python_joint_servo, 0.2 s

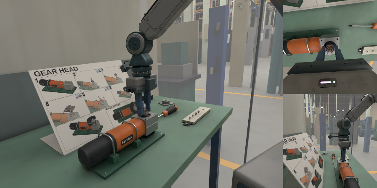R joints -23 28 9 105 -6 48 15, 485 245 106, 0 0 -100, 35 -94 0, 30. Torso joints 519. Base. Camera -12 522 313, 85 -46 -25, -49 -87 -6
arm.servo_j([-0.397, 0.484, 0.161, 1.837, -0.103, 0.835, 0.256])
arm.gripper.move(0.030)
torso.move(0.519)
base.move(0.000, 0.000, 0.000)

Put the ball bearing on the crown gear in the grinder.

arm.servo_j([-0.398, 0.493, 0.160, 1.841, -0.105, 0.823, 0.257])
arm.gripper.move(0.020)
